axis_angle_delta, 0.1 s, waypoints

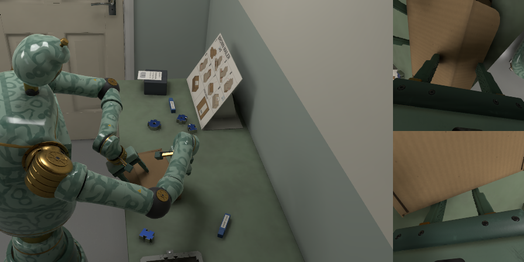R 524 -22 54, 0 33 -94, 1 94 33, 51. L 377 2 65, 51 0 -86, -86 0 -51, 72. Base. Camera 19 -1159 1245, 35 70 -62, 92 -40 8

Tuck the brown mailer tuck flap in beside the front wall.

right position: 0.0 0.0 0.0; rotation: -0.05 0.11 -0.99 0.1
left position: 0.8 0.1 4.1; rotation: -0.05 0.99 0.11 1.0; gripper: 6.7
base: -0.1 0.0 0.0
